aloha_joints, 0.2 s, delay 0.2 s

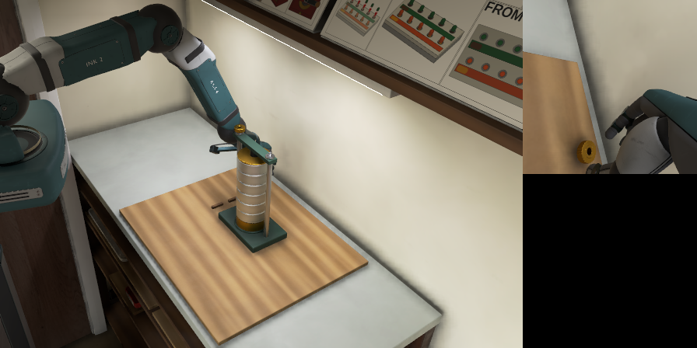R joints -22 74 80 -15 -31, 667 237 52, 24 -24 -94, 70 71 0, 23, tips 15 20 124, 15 74 125, 7 43 74. Torso joints 876. Base. Camera 242 -935 928, 27 77 -57, 95 -31 3
[-0.378, 1.295, 1.390, -0.259, -0.533, 0.24, 0.015, 0.020, 0.124, 0.015, 0.074, 0.125, 0.007, 0.043, 0.074, 0.876, 0.000, 0.000, 0.000]

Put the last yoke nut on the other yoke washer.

[-0.379, 1.336, 1.357, -0.270, -0.538, 0.24, 0.015, 0.020, 0.124, 0.015, 0.074, 0.125, 0.007, 0.043, 0.073, 0.876, 0.000, 0.000, 0.000]
